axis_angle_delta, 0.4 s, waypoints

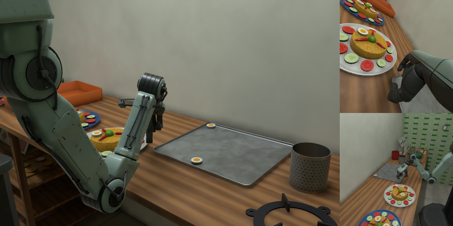R 578 40 65, 0 0 -100, 85 52 0, 28, tips 22 24 129, 22 89 130, 8 52 89, -13 48 80. Base. Camera -354 -586 547, 82 47 -33, 49 -87 -4

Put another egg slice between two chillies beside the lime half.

position: 1.1 -16.2 -3.0; rotation: -0.10 -0.03 0.99 2.0; thumb: 0.0 0.0 0.0; index: 0.0 0.0 0.0; middle: 0.0 0.0 0.0; ring: 0.0 0.0 0.0
base: 0.0 0.0 0.0
